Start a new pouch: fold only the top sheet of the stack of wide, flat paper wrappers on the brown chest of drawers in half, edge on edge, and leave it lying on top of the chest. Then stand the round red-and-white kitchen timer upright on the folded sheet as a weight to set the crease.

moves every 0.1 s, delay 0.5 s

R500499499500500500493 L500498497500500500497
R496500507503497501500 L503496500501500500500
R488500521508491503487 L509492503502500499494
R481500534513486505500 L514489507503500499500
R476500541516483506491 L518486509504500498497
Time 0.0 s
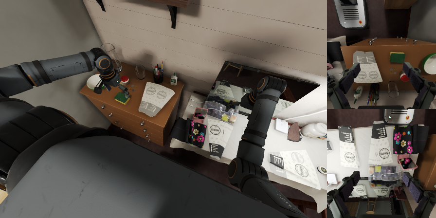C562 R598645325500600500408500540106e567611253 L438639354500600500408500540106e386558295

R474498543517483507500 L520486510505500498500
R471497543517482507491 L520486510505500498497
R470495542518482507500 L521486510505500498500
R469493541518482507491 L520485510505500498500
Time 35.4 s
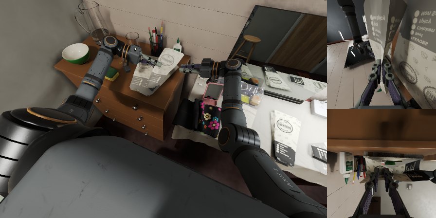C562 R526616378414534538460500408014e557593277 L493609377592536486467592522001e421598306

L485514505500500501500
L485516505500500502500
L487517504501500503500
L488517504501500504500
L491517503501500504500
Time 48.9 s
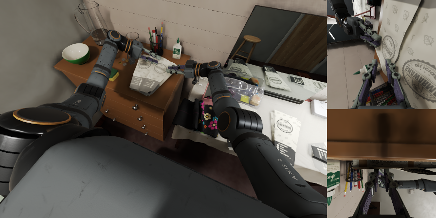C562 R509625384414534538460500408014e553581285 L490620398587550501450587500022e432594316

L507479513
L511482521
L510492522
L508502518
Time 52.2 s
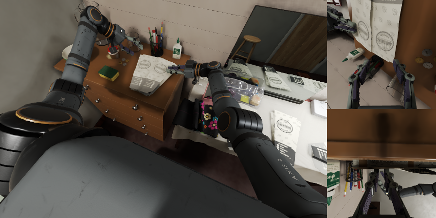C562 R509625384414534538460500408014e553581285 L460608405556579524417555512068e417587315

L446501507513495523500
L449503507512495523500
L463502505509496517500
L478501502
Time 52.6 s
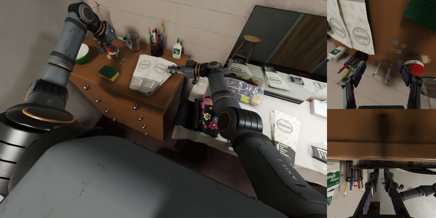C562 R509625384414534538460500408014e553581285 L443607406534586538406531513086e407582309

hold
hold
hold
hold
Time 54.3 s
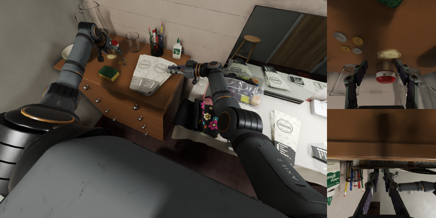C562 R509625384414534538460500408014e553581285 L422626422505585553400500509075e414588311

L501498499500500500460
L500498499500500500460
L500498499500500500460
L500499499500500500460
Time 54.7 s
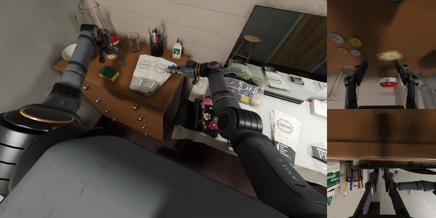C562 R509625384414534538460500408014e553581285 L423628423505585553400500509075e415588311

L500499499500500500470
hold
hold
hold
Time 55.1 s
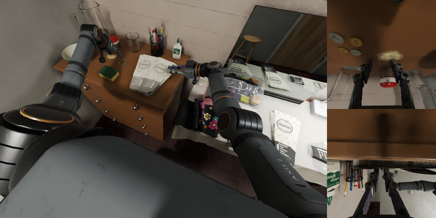C562 R509625384414534538460500408014e553581285 L423628423505585553400500509044e415588312

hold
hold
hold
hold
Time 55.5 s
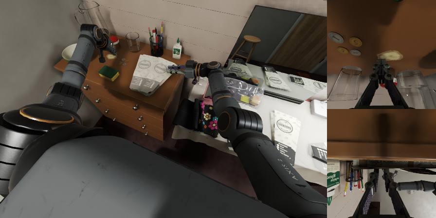C562 R509625384414534538460500408014e553581285 L423628423505585553400500509000e415588312

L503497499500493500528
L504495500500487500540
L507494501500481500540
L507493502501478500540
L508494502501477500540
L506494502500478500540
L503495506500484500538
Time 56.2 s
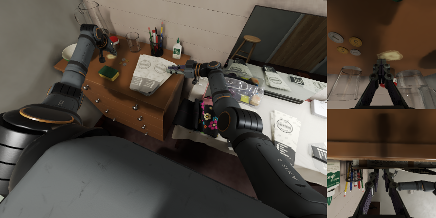C562 R509625384414534538460500408014e553581285 L423628423505585553400500508000e416588312

L500496511500490500500
L497498516
L496498518
L495498520
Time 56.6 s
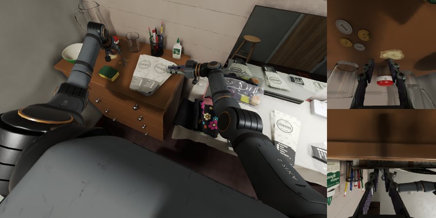C562 R509625384414534538460500408014e553581285 L425626424494585553401500487046e420590313

L495498519
L496498514
hold
hold
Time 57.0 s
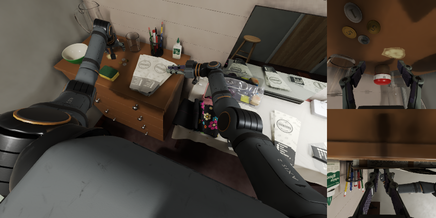C562 R509625384414534538460500408014e553581285 L425625427486585551404501474084e426590317

hold
hold
hold
hold
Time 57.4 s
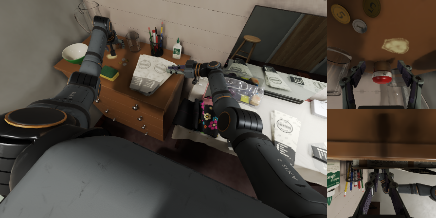C562 R509625384414534538460500408014e553581285 L423625433486585551404500473084e431585323

L496501510505500502500
L492503521509500503500
L491504528512500504500
L491504528513500503496
L493502523511500503500
L495501517508500502500
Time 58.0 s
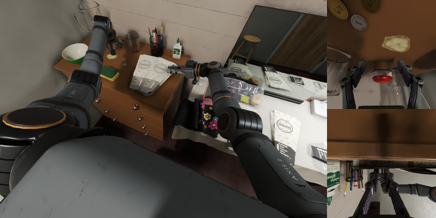C562 R509625384414534538460500408014e553581285 L423625434486585551404500473084e432584323

L498500509
hold
hold
L500499498501500500460
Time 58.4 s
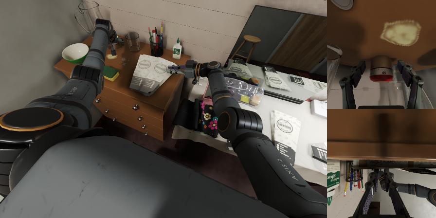C562 R509625384414534538460500408014e553581285 L420627442483578560404500473084e434581326

L500499498501500500460
L500499498500500500460
L500498498500500500460
L501498498500500500490
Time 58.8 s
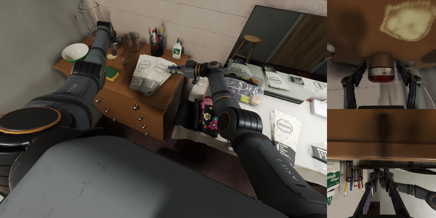C562 R509625384414534538460500408014e553581285 L419628446482575564404500473080e437578328

L501498498500500500490
L501498498500500500490
hold
hold
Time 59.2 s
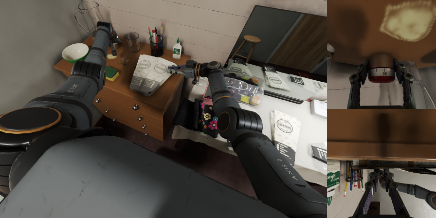C562 R509625384414534538460500408014e553581285 L419628446482574565404500473061e437579328

hold
hold
hold
hold
L501497497
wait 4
L501491495
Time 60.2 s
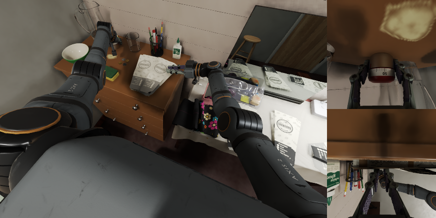C562 R509625384414534538460500408014e553581285 L419628446482574565404500473060e437578328

L502484491
L505475481501501500500
L508470471500502501500
L512471463500504500500
L515474460500506500500
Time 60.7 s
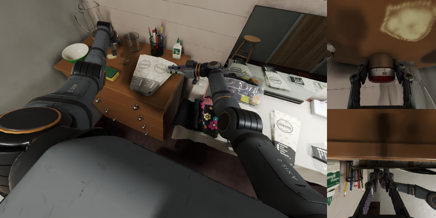C562 R509625384414534538460500408014e553581285 L419627446482574564404500473060e437579328

L517479460500508500500
L519481459500510500500
L524482452500513500500
L531483444499518500500
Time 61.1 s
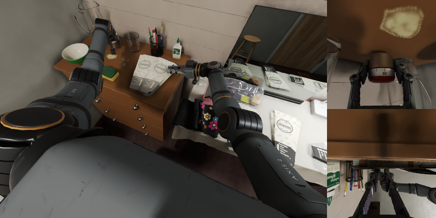C562 R509625384414534537460500408014e553581285 L420622442483574565404500474060e432584323

L539485439499522500500
L546489439499525500500
L552493441499527500500
L556496445498527500500
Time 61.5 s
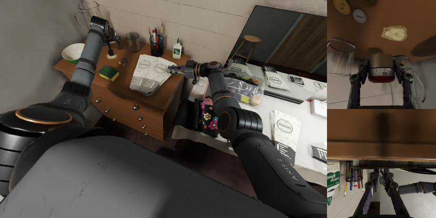C562 R509625384414534538460500408014e553581285 L425615430487574566402500480060e421590314

L559497449498528500500
L560498453498527499500
L561499456499526499500
L562500459499525499500
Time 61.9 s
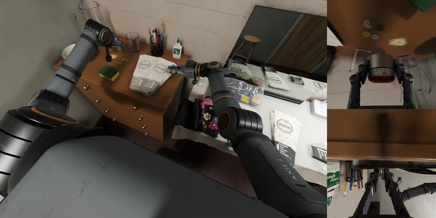C562 R509625384414534537460500408014e554581285 L434610414499573568400500499060e403586302

L562501462500525500500
L562502465500524500500
L560504469500522500500
L556507472500519499500
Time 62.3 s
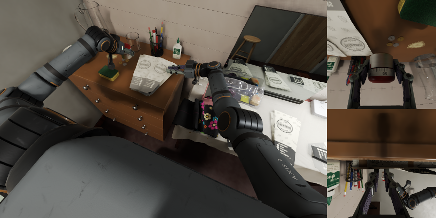C562 R509625384414534538460500408014e554581285 L452610399517574565404499527060e393576297

L549510476500516499500
L539513480500513499500
L527514486500509500500
L517514491
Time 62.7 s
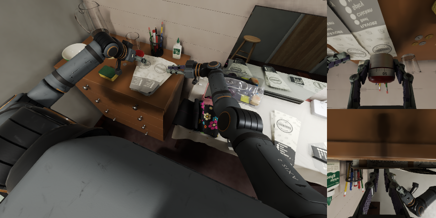C562 R509625384414534538460500408014e553581285 L470610387534574558414499551060e397584295

L508510495
hold
hold
hold
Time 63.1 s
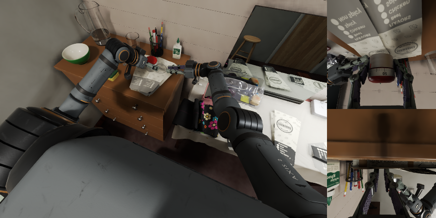C562 R509625385414534538460500408014e553581285 L485614380544574551425500566060e411601293

hold
hold
hold
L500499499
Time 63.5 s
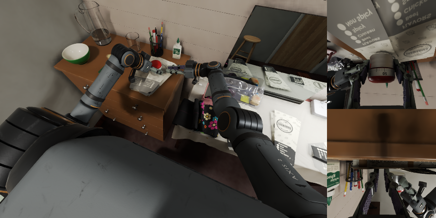C562 R509625385414534538460500408014e553581285 L490617378546574549428500569060e417606291

L500499500
hold
L500499500
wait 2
R501497498
R502494499
R504489500
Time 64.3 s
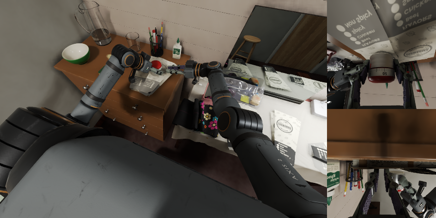C562 R509625385414534538460500408014e553581285 L489618378546574549428500569060e417606291

R507485500
R511481499
R515480497
R521477495
R527476492
R532473490
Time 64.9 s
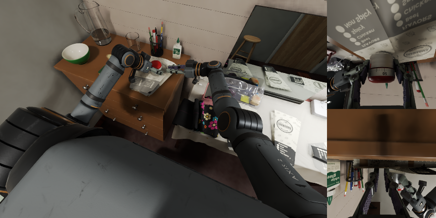C562 R510624385414534538460500408014e553581285 L489618378546574549428500569060e417606290

R533473488
R525479490
R515487493
hold
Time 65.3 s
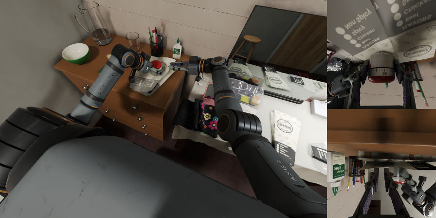C562 R513618385414535538460500408014e554584284 L489618378546574549428500569060e417606290

hold
hold
R501498498
hold
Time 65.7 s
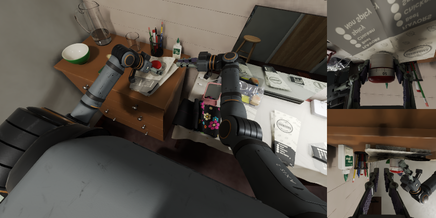C562 R523611383414535538460500408014e556588281 L489618378546574549428500569060e417606290

L501503498
L502507498
L502510498
L502509498
L501507498
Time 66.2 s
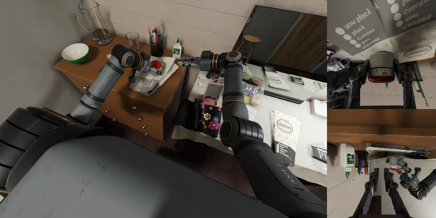C562 R524610382414534538460500408014e557588280 L489618378546574549428500569060e417606290

L500505498
L500503498
hold
hold
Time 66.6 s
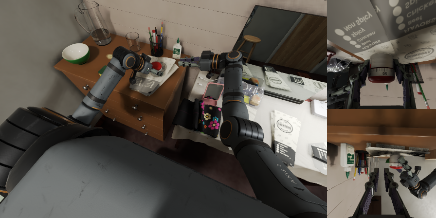C562 R524610382414534538460500408014e557588280 L490620378546574548428500569060e418607289

hold
hold
hold
hold
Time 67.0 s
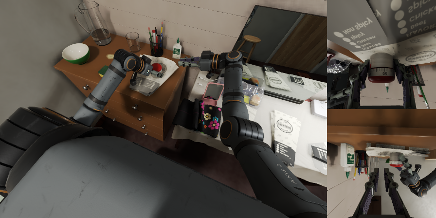C562 R524610382414534538460500408014e557588280 L490622378546574549428500569060e419608288

hold
hold
hold
L500493499
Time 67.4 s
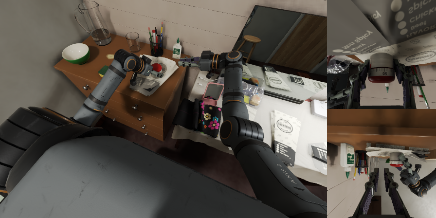C562 R524610382414534538460500408014e557588281 L490623378546574549428500569060e419608288

L499487499
L498479499
L496474499
L493472496
L491475492
L490483487
L491494484
L495505485
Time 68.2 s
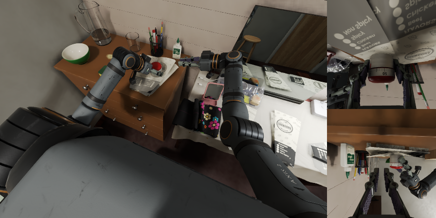C562 R524610382414534538460500408014e557588280 L490619378546574548428500569060e418607289

L499515488
L502519492
L503520495
L502518497
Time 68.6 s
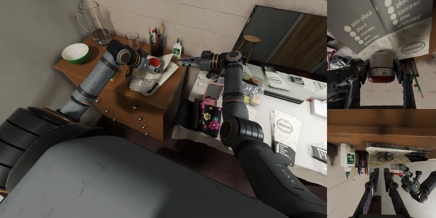C562 R524610382414534538460500408014e557588280 L487613376546574549427500569060e411600292

L502514497
L501510498
L501506498
L500503498
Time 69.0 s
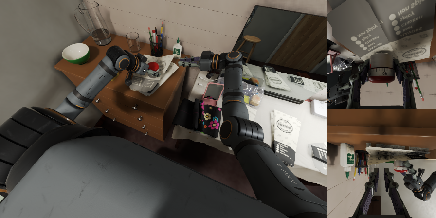C562 R524610382414534538460500408014e557588281 L486617373546574549428500569060e406598289

hold
hold
hold
hold
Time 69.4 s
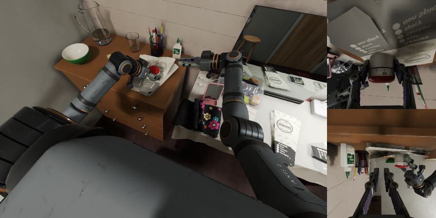C562 R524610382414534538460500408014e557588281 L487622372546574549428500569060e409602286

hold
L500492499
L499486500
L498477501
L498472504
L500470510
L505472517
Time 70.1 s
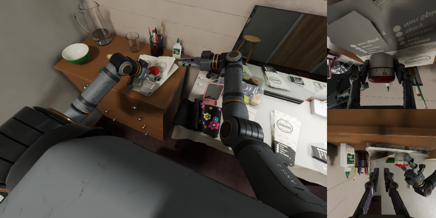C562 R524610382414534538460500408014e557588281 L487623372546574549428500569060e409602286

L512478525
L518485530
L522494527
L523502521
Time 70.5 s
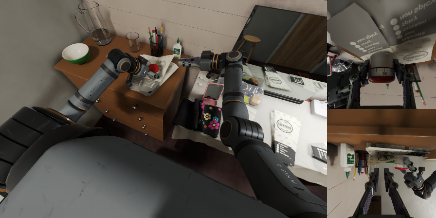C562 R524610382414534538460500408014e557588280 L486618373546574549427500569060e407599288

L521511511
L517518504
L513522499
L509523497
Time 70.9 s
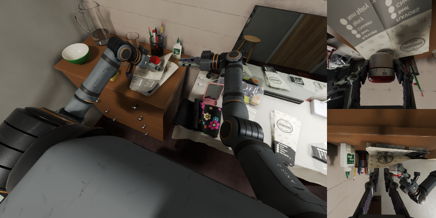C562 R524610382414534538460500408014e557588281 L489611380546574548428500569060e416603295

L506520497
L503517497
L502512498
L501508498
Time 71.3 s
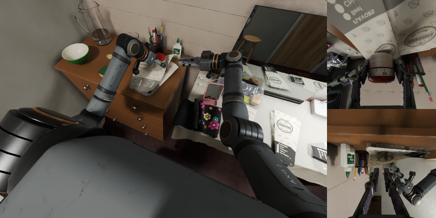C562 R524610382414534538460500408014e557588280 L495613385546574548428500569060e430609297

L500504498
hold
hold
hold
